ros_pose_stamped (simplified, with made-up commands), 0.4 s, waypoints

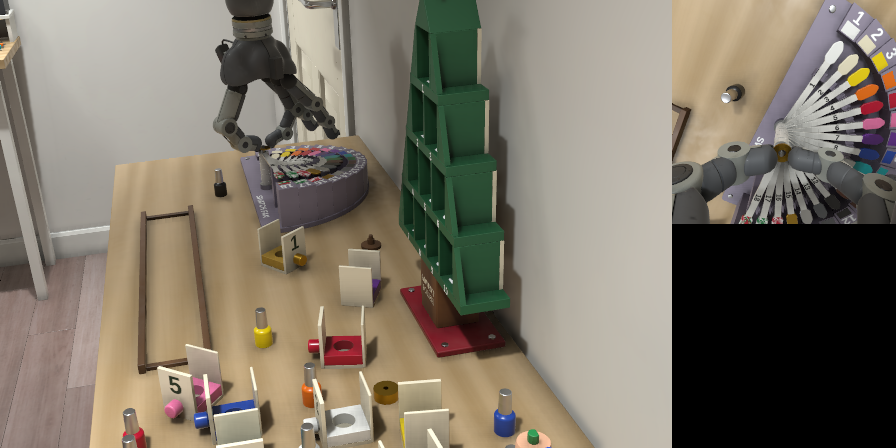R 772 80 78, 0 0 -100, 99 -11 0, 9, tips 0 -18 157, 30 113 166, 0 14 161, -30 112 166. Camera -6 -944 513, 61 68 -41, 72 -69 -6
pose: {position: {x: 0.7717, y: 0.0800, z: 0.0779}, orientation: {x: 0.746, y: 0.666, z: 0.001, w: 0.001}}
gripper: {position: 0.0089}
thumb: {thumb_x: 0.0000, thumb_y: -0.0184, thumb_z: 0.1574}
index: {index_x: 0.0303, index_y: 0.1134, index_z: 0.1657}
middle: {middle_x: 0.0000, middle_y: 0.0139, middle_z: 0.1606}
ring: {ring_x: -0.0303, ring_y: 0.1124, ring_z: 0.1658}

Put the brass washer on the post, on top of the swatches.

pose: {position: {x: 0.7717, y: 0.0803, z: 0.0762}, orientation: {x: 0.746, y: 0.666, z: 0.001, w: 0.001}}
gripper: {position: 0.0055}
thumb: {thumb_x: 0.0000, thumb_y: -0.0168, thumb_z: 0.1566}
index: {index_x: 0.0303, index_y: 0.1137, index_z: 0.1658}
middle: {middle_x: 0.0000, middle_y: 0.0123, middle_z: 0.1595}
ring: {ring_x: -0.0303, ring_y: 0.1125, ring_z: 0.1657}
